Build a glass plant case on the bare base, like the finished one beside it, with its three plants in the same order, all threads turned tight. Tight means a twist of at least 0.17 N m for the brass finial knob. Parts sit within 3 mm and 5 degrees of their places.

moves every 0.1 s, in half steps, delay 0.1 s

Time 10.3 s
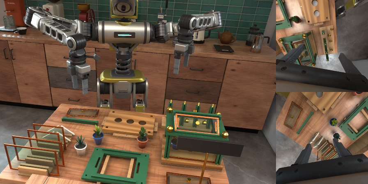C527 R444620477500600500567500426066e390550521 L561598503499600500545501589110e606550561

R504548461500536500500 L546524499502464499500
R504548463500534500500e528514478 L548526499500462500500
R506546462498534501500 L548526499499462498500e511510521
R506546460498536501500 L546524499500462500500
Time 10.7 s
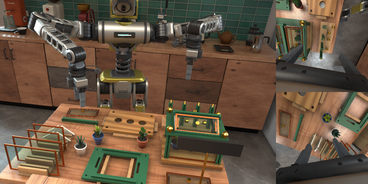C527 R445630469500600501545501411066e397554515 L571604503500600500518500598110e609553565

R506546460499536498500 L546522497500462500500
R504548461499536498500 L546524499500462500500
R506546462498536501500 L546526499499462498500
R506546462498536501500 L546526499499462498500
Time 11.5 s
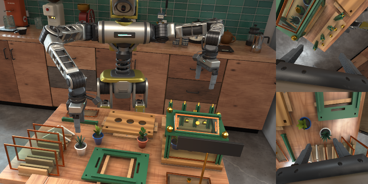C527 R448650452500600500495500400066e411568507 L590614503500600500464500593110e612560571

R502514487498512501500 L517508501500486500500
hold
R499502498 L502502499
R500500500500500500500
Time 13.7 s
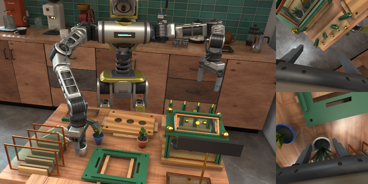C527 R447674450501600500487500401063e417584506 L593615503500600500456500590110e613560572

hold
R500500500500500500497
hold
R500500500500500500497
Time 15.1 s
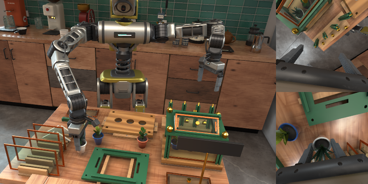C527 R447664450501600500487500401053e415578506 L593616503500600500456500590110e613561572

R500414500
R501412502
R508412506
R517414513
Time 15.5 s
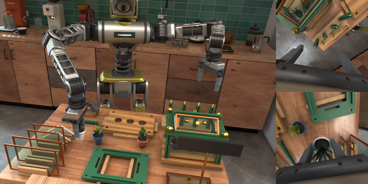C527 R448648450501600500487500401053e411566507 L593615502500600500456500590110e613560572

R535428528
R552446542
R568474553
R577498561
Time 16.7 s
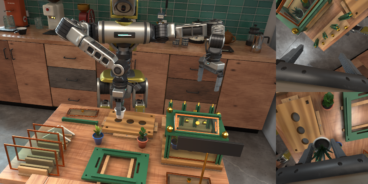C527 R493646486500600500487500401053e432556506 L593615503500600500456500590110e613560572

R580524564
R580524562
R575528561
R570534557e575518515
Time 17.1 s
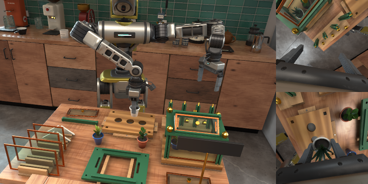C527 R510652500500600500487500401053e448560507 L593615503500600500456500590110e613560572

R549548540e558536510
R528556520e528556501
R511548507e509554497
R501532502500500500500e501536497
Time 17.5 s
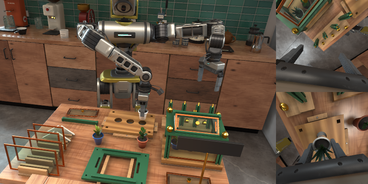C527 R517662506500600500487500401053e456570508 L593615502500600500456500590110e613560572

R498516501e499520498
hold
hold
hold
hold
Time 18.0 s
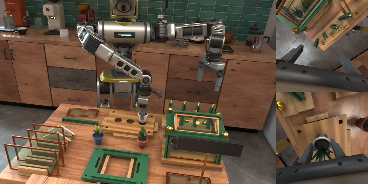C527 R517665506500600500487500401053e455572508 L593615503500600500456500590110e613560572

R500508500
R500518500
R500526500
R500526500e500530500
R500524500e496532499
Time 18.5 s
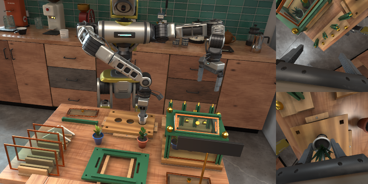C527 R517669506500600500487500401053e456576508 L593615503500600500456500590110e613560572

R499518498e496526499
hold
R501502502
hold
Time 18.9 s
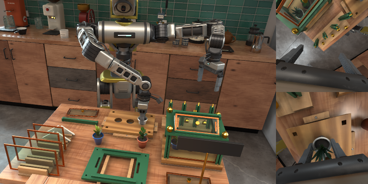C527 R517672505500600500487500401053e455580508 L593615503500600500456500590110e613561572

hold
R500500500500500500514
hold
hold
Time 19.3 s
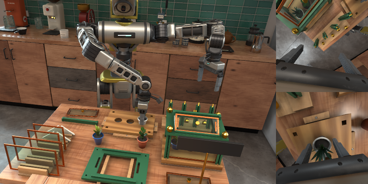C527 R517672506500600500487500401067e455580508 L593615503500600500456500590110e613561572

hold
R500490500
R500472500
R500450500
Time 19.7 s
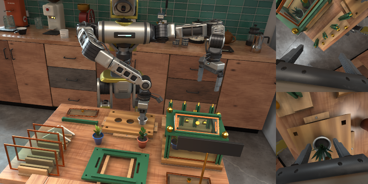C527 R517669506500600500487500401067e455578508 L593615503500600500456500590110e613561572

R500430500
R499418498
R499412498
R498414488499506498500
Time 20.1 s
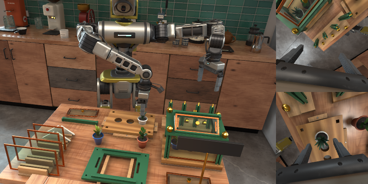C527 R517652505500600500487500401067e451567507 L593615503500600500456500590110e613561572

R496420470499512496500
R494440451496520493500
R492470433494528489500
R491498423494532487500
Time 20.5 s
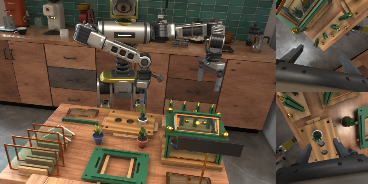C527 R516640493507600496469498405067e445561506 L593615503500600500456500590110e613561572

R492512418493532485500
R492518418493532485500
R492518418495534485500
R492524427495530485500e492518496
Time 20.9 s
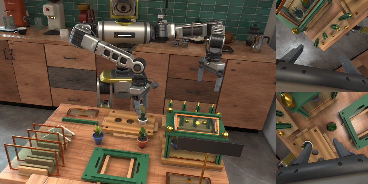C527 R514643476516598489447499415067e441565505 L593615503500600500456500590110e613561572

R493538441496524489500e495528497
R496542463497514492500e501530497
R498536482499506496500
R501524496
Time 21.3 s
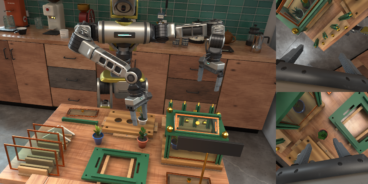C527 R513651469519597486439500421067e441571505 L593615502500600500456500590110e613560572

hold
hold
hold
hold
R502516499499502498500
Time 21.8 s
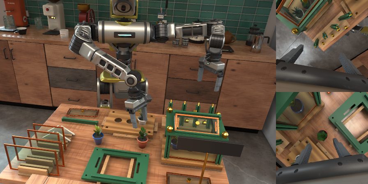C527 R513652469519597486439500421067e442572505 L593615503500600500456500590110e613560572

R504536499
R509554495
R512564492498500501500
R514568491
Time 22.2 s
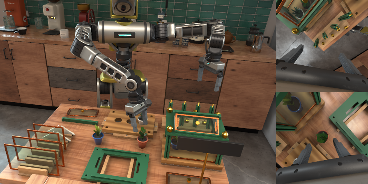C527 R515662468519597485439500421067e445579505 L593615503500600500456500590110e613560572

R512564492
R508548493
R506530494
R503514497
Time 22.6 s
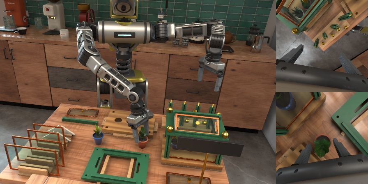C527 R517673466519597485439500421067e450588508 L593615503500600500456500590110e613560572

hold
hold
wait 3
R500500500500500500497
hold
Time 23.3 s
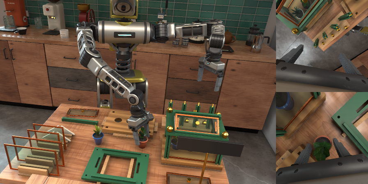C527 R517674466519597485439500421067e451588508 L593615503500600500456500590110e613560572

hold
R500500500500500500497
hold
R500500500500500500497
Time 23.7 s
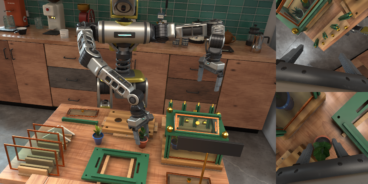C527 R517674466519597485439500421061e451588508 L593615503500600500456500590110e613560572

hold
R500500500500500500497
hold
R500500500500500500497
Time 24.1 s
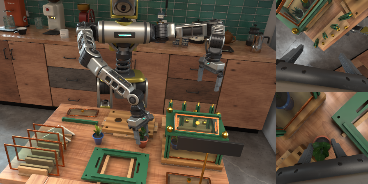C527 R517674466519597484439500421054e451588508 L593615503500600500456500590110e613560572

hold
R500500500500500500497
R500490500
R500472500
R500448506
R495426516
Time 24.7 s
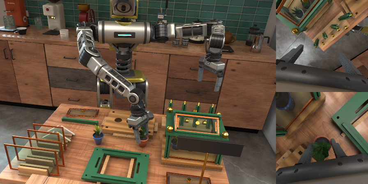C527 R517670466519597484439500421054e449584507 L593615502500600500456500590110e613560572

R485414532
R479414551
R475420565
R473424570
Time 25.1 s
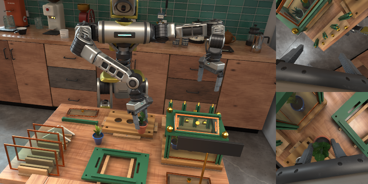C527 R514652475520597484439499421054e439568504 L593615502500600500456500590110e613560572

R472426573e458426508
R470426575503500501500e460428513
R471430577e465436516
R471436577
